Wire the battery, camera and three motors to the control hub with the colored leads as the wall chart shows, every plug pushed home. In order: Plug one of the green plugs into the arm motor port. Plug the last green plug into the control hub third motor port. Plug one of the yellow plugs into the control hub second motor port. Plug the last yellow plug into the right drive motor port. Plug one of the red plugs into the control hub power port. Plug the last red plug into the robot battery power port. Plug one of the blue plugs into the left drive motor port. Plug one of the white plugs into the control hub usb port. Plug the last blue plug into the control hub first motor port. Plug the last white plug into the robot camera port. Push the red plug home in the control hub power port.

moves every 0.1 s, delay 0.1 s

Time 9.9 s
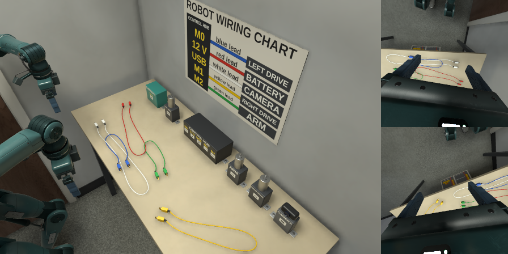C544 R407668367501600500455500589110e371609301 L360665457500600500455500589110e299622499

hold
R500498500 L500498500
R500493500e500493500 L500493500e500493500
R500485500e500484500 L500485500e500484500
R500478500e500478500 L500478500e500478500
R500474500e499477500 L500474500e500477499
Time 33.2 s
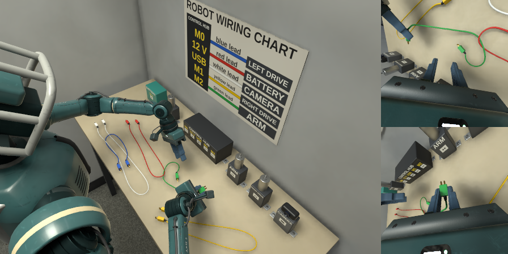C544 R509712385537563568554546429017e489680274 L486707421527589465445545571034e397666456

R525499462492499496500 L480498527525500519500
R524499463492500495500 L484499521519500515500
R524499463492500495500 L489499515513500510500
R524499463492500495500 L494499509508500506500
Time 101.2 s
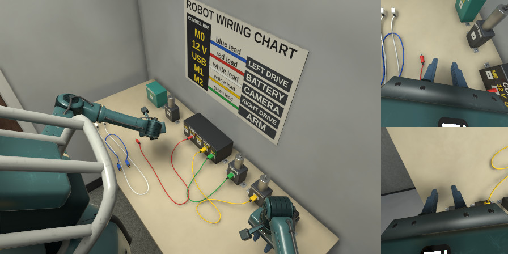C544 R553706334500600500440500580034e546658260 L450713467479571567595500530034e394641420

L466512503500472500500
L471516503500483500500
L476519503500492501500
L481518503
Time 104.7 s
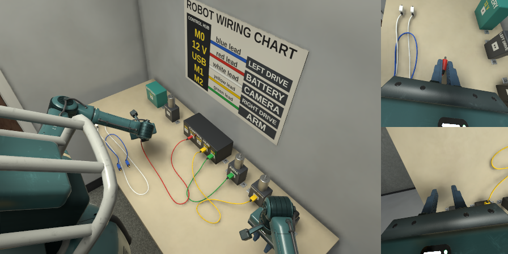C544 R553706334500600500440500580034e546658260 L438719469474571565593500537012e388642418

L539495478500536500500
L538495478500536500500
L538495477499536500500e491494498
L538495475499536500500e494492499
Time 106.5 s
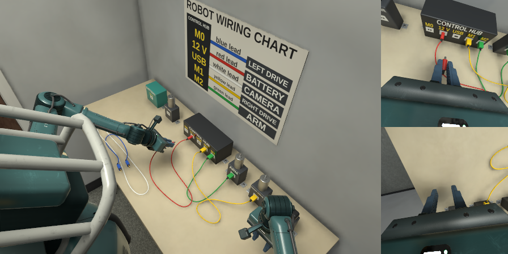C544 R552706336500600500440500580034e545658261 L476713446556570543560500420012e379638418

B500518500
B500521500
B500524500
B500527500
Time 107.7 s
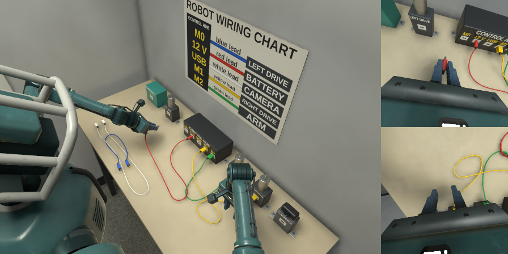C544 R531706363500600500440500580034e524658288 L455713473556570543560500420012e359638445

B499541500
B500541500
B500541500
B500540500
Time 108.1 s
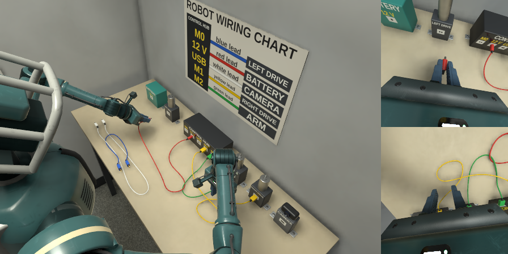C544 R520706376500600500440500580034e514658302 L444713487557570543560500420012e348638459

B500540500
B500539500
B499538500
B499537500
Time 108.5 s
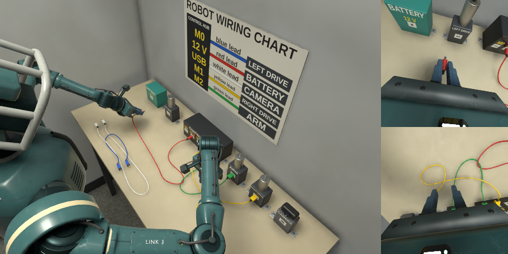C544 R510706390500600500440500580034e504658315 L434713500557570543560500420012e338638472

B500535500
B500533500
B500531500
B500528500
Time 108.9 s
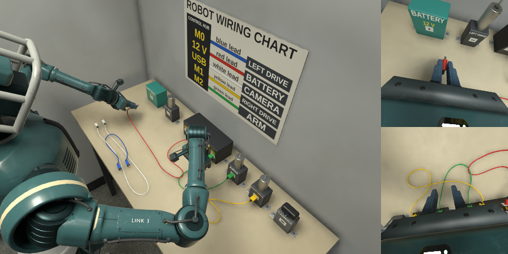C544 R501706402500600500440500580034e495658327 L425713512557570543560500420012e329638484

B500526500
B500524499
B500521499
B500517500
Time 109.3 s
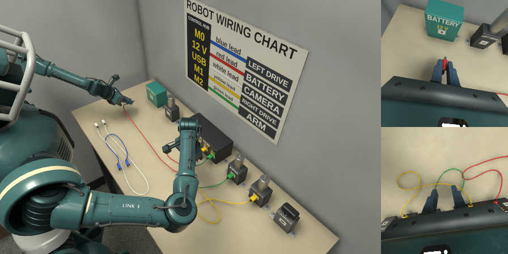C544 R495706410500600500440500580034e488658335 L419713521557570543560500420012e322638493

B500513501
B500510500
B500507500
hold
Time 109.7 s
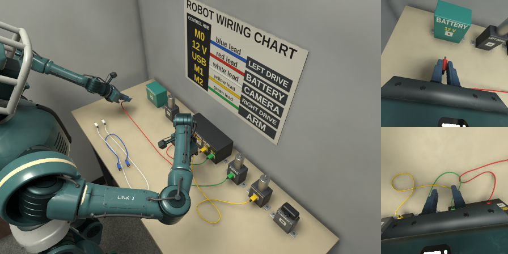C544 R491706415500600500440500580034e484658340 L415713525557570543560500420012e319638498

hold
hold
hold
hold
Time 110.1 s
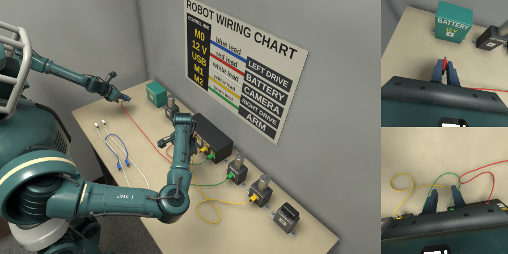C544 R491706416500600500440500580034e484658341 L415713526557570543560500420012e318638498

L514503510
L527505519
L532509521
L529511518
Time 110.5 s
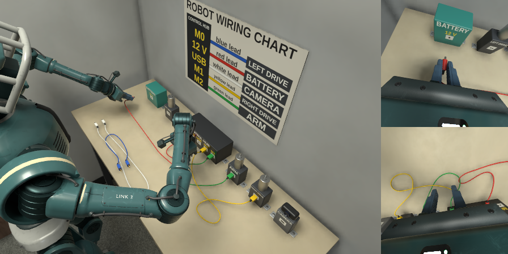C544 R490706416500600500440500580034e484658341 L418714529557570543560500420012e324638500

L523514514500501500500
L520516511
L517518508500500500500
L515517506
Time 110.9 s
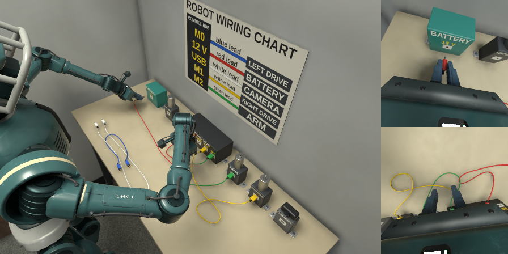C544 R491706416500600500440500580034e484658341 L430720536557571542560500420012e336641501

L509511504
hold
hold
hold
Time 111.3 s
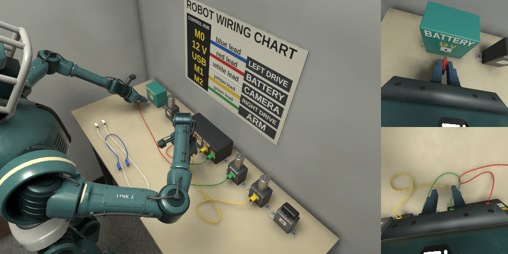C544 R491706416500600500440500580034e484658341 L435725538557571543560500420012e342644501

hold
L502500502
L504500505500500501500
L506500506499500501500
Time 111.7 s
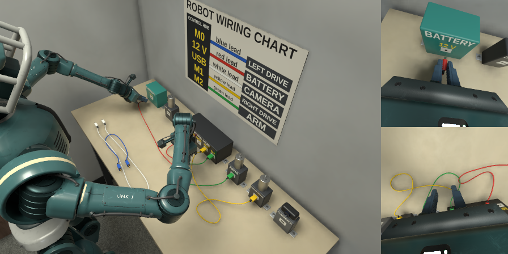C544 R491706416500600500440500580034e484658341 L435724538557571543560500420012e342644501

L506500506
L505500504
L504500504
L504500503
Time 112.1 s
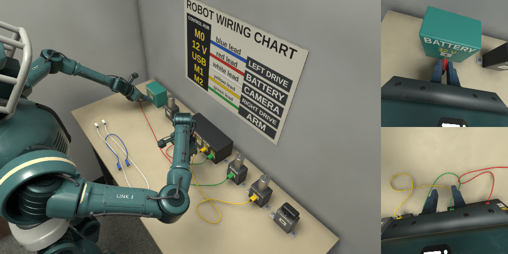C544 R491706416500600500440500580034e484658341 L437725541556571542560500420012e346644501

L505500503
L505500503
L505500504
L506500505
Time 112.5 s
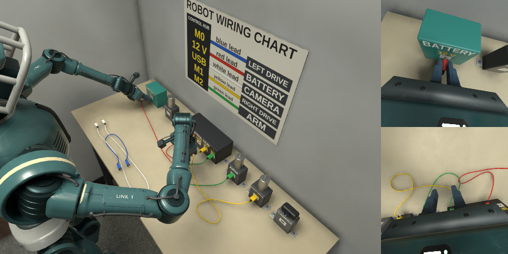C544 R491706416500600500440500580034e484658341 L439725542556572542560500420012e348643501

L507500506
L508500507
L509500507
L507500505
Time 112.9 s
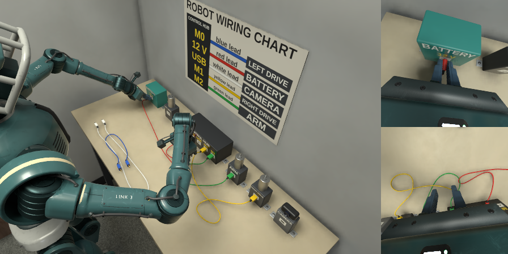C544 R490706415500600500440500580034e484658341 L440725543556572541560500420012e350643501

L502500502
L500500500
L499499499
L499499499
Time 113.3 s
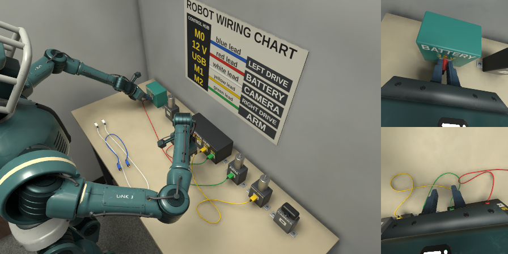C544 R491706416500600500440500580034e484658341 L440725543556572542560500420012e350643501

L499499499500501500500
hold
hold
hold
L499499499500500500522
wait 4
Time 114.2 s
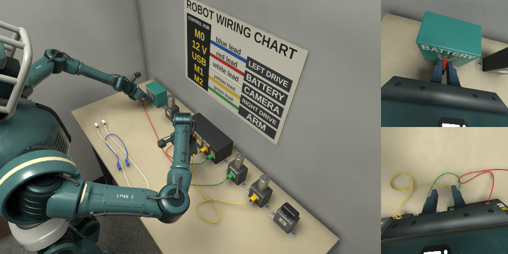C544 R491706416500600500440500580034e484658341 L440725543556572542560500420012e350643501

hold
hold
hold
hold
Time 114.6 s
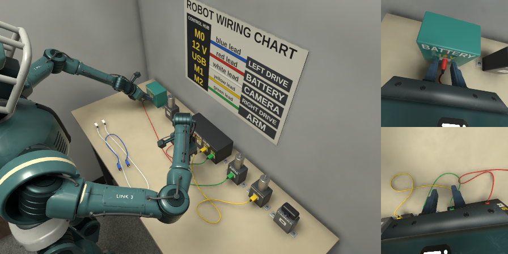C544 R491706416500600500440500580034e484658341 L440724543556572542560500420034e350643501

hold
R489502503500492500500 L495494497
R471505508500478500500 L488484492
R455508512500467500500 L483475487
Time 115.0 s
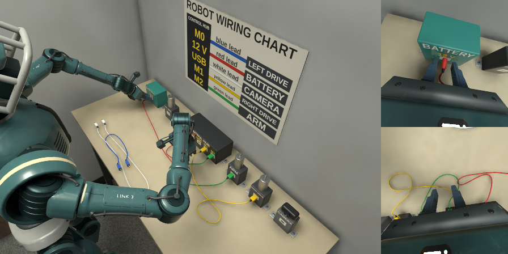C544 R489706416500600500437500578034e484658341 L439724542556572542560500420034e349643501

R451508512500463500500 L482474483
R451508512500463501500 L485477479498500499500
R452509513500463501500 L487481472495500498500
R451509513500462501500 L489486464491500496500
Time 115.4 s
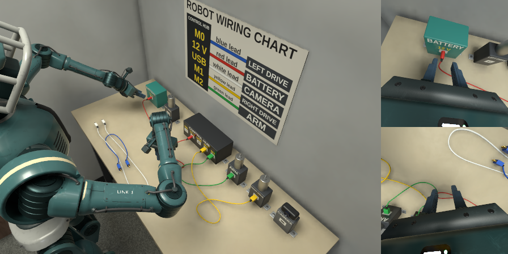C544 R470710421500600500407500538034e482661347 L432714535556572541560499420034e337637502

R451508513501463501500e493502524 L492492455487499493500
R452508513501463501500 L495496449484499491500
R454510512500463500500 L497498445483499490500
R457512511500467500500 L497498443484500489500
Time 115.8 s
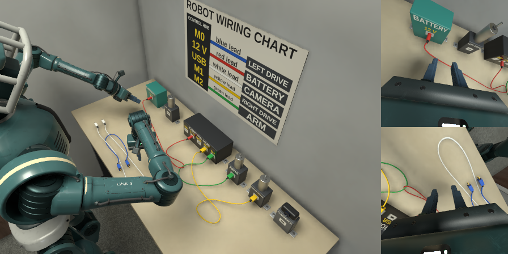C544 R447714427500600500403500478034e479662356 L429709515564572528559477423034e327637501

R462515510500476501500 L497498442485500488500
R468517509500486501500 L497497446487499487500
R475518507500494500500 L498497452488499488500
R483515505 L499498463491500491500
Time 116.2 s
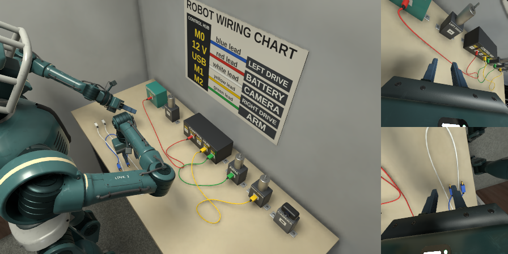C544 R432720430500600500414500449034e473666366 L427708492576564515554452430034e320641498

R489511503 L499499475494500493500
R494506501 L499500486497500496500
L500500494
hold
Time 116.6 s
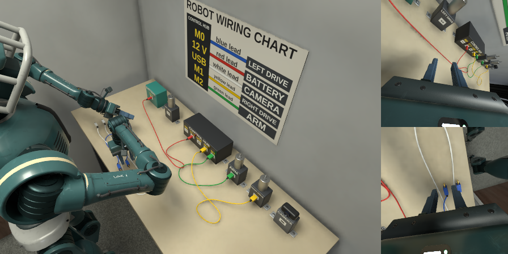C544 R428724431500600500414500449034e469668369 L427708483581558511550443434034e317645497

R500500500
hold
hold
R500508502
R500516503
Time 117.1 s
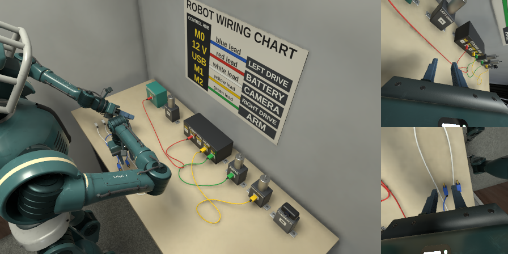C544 R428724431500600500414500449034e469669369 L427708482581558510549443434034e317645497

R500519502
R500517501
R500515501
R499514500
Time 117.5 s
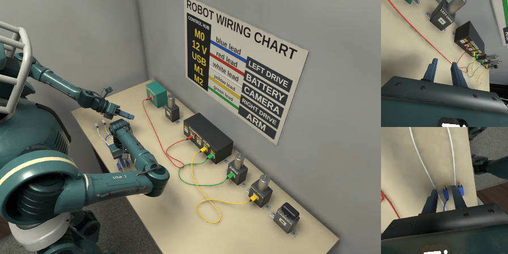C544 R428731432500600499414500449034e468671369 L427708483581558510549443434034e317645497

R500509500
hold
hold
R500500500501500500466
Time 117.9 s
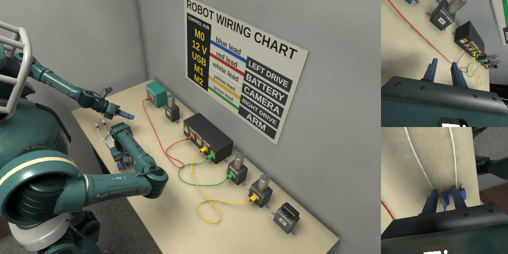C544 R428735432500600499414500449034e467673369 L427708483581558510549443434034e317645497

hold
R500500499500500500500
hold
hold
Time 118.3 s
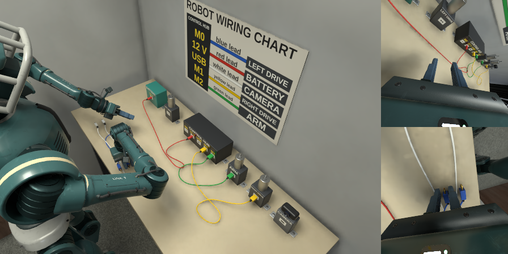C544 R428735432500600500414500449015e467673368 L427708482581558510549443434034e317645497

hold
hold
hold
R503484497
R507470493
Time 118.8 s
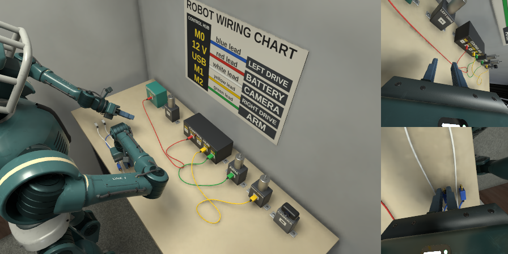C544 R428735432500600500414500449011e467673368 L427708483581558510549443434034e317645497

R513466493501498499500
R515473496502494497500
R520479502505483493500e514479495
R524486506509474489500e515478493 L501500498
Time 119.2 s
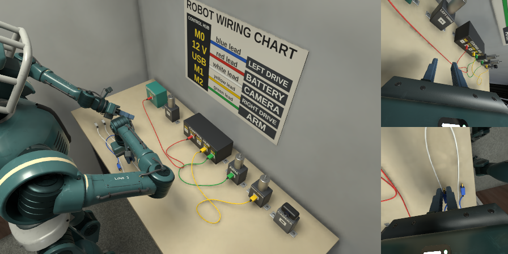C544 R433722430503600503417504444011e472667366 L427708482581558510549443434034e317645497

R527491510512469488500 L508500489
R528494513514468488500 L516500478
R528495514516468490500 L521500472e528511505
R527496514517468493500 L521500472e530512504
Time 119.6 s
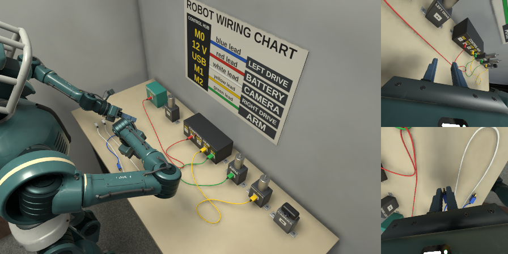C544 R443718434514597521447525419011e478660361 L430708478581558510549443434034e321647498

R526495514518467495500 L521499471e532513502
R524495514518467496500 L521500471e531516500
R522495514519467499500 L521500472500500499500e532515498
R520495513518468501500 L520500473
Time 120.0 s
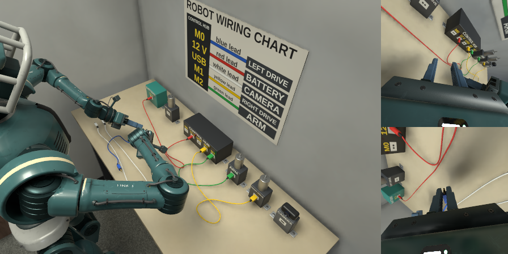C544 R455716441503585552495552415011e484655347 L441708465581558510549443434034e334653499

R517495510515474503500e507481483 L516500477
R514495507512480503500e505483493 L513500482
R512495507511483503500e502493496 L511500485
R511496507510483503500e497514494 L511500484
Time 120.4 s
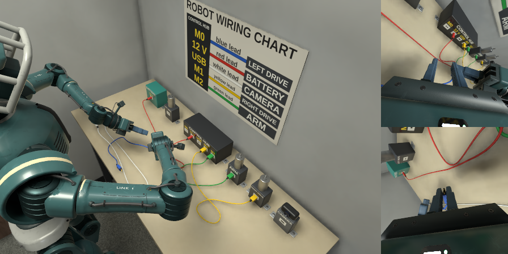C544 R461714444479573565521569430011e487649339 L447708456581558510549443434034e346658498

R511495507510481504500e491533493 L514500481
R510495505510480506500 L516500478
R508495504510483506500 L516500478
R506496503508487504500 L515500479
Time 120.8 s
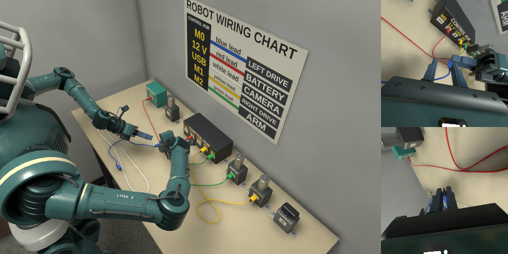C544 R467712447458562566532579447011e484659337 L453708448581558510549443434034e355661495

R503498502505493502500 L512500484
R501499501 L508500489
L504500494
hold
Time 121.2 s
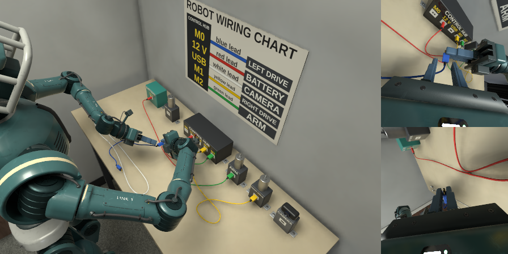C544 R468711448451557566534582454011e481664339 L458708442581558510549443434034e363665492

hold
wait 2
L505503500500500501500
L511507500500499502500
L513508500
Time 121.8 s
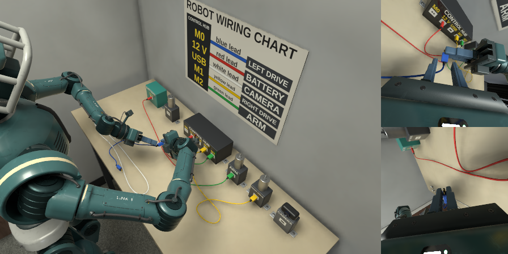C544 R468711448451557566534582454011e482664339 L458708442581558510550443434034e364665491

L511508500
L510508501
L509507501
L506504501
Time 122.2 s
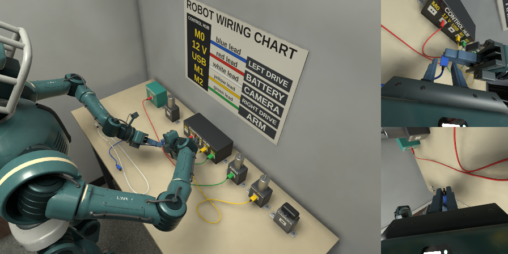C544 R468711448451557566534582454011e482664339 L463711442580559511551444435034e368666489

L502502500
hold
L499500500500500500466
hold
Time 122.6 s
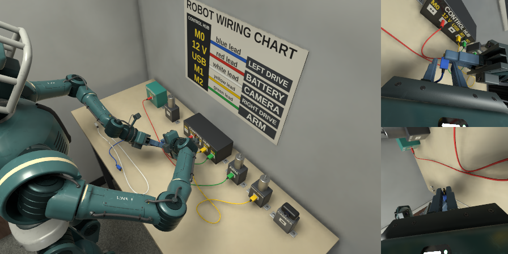C544 R468711448451557566534582454011e482664339 L465713442580559511551444435034e369667489

L500500500
hold
hold
hold
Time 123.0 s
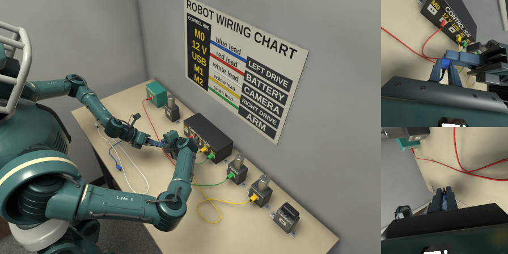C544 R468711447451557566534582454011e482664339 L465713443580559511551444435017e369667489

hold
hold
R500500500500499500515
hold
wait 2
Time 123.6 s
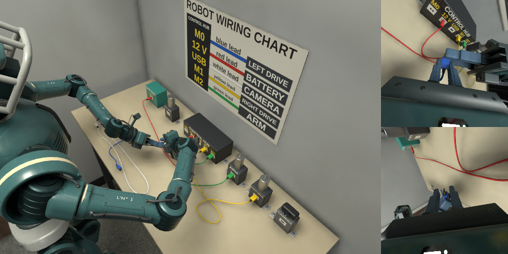C544 R468711447450557565534582455024e482664339 L465713442580559511551444435017e369667489

R504496495
R511489486
R517486477495501496508 L498501512503500503500
R519489473488500491500 L494503533507500508500
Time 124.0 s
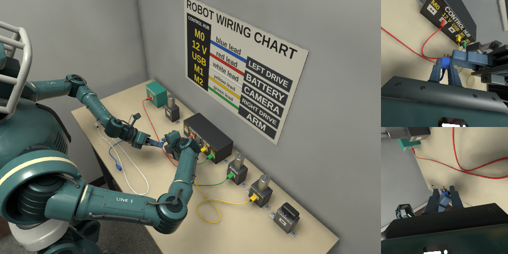C544 R470709445450557565534582454026e482663337 L465713443580559511551444435017e369667489

R521495472480499486500e512463496 L491504550511501512500
R522500471474499482500e511459505 L490505556513501513500
R524501469472500479500e509459510 L490505556514501512500
R524501467471500478500e506463514 L490504556514501511500
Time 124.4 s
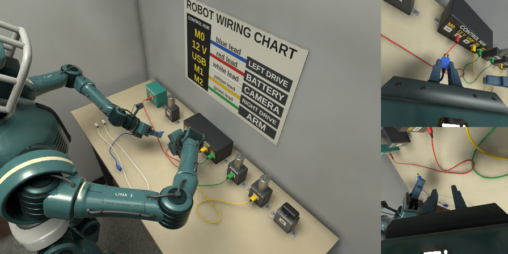C544 R479707432466583544550556434034e487650334 L461715463569569521558464427017e366657494

R523500468472500479500e503470518 L491503555515501510500
R521499472474500481500e501476519 L492504554516500509500
R517499478480499486500e500483517 L493506550515500508500
R511499485486499490500e500488514 L496509544513501506500
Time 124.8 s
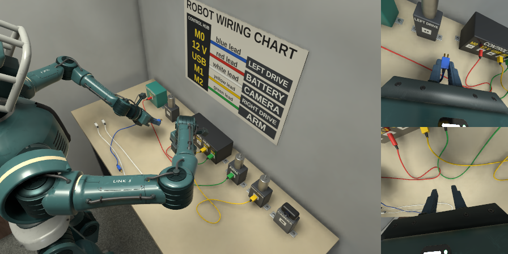C544 R489707420493599510559512420034e488637340 L457716485560572535560489421017e362649497

R507498492492500494500 L501510537509501504500e502497500
Re499498505 L503516530
R501499499499500500500 L507516523
R499502499 L507522518
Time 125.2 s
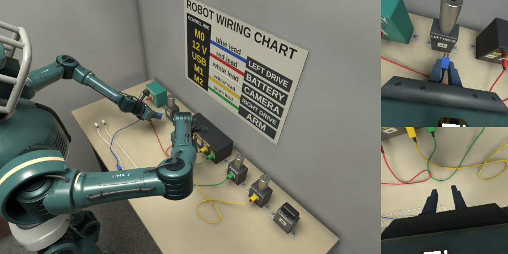C544 R491706417500600500560500420034e488632344 L457722500556571542560500420017e362648498

L508515513
L504508506
L501502501
hold
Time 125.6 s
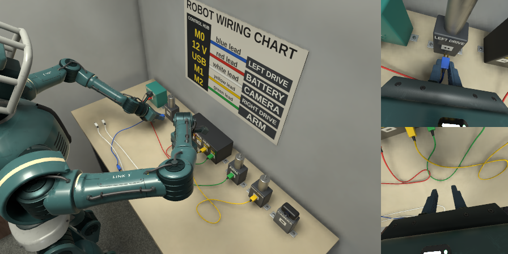C544 R491706417500600500560500420034e488633344 L460727504557571542560500420017e365652496

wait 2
L502500501
L504501503501499500500
L505501504
L505501505
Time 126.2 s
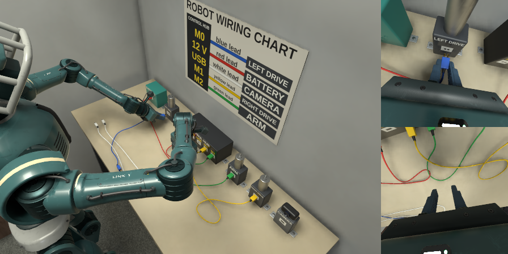C544 R491706417500600500560500420034e488633344 L461727505556571543560500420017e365652496

L504500504
L504499503
L505500503
L505500503
